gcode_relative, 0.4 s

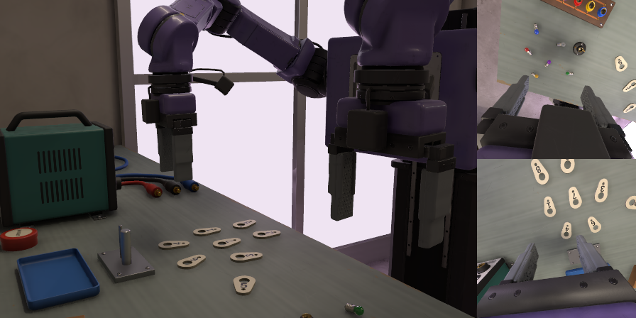R 554 -116 122, -2 0 -100, 25 97 0, 68. L 542 266 130, 0 0 -100, 0 -100 0, 94. Camera 949 529 285, -62 -76 -19, -77 63 -1

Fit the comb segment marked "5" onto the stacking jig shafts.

T1 G91 G1 X12.9 Y94.6 Z-16.0 A0.3 B0.2 C-10.4 S68.0
T2 G91 G1 X-0.4 Y29.3 Z-0.1
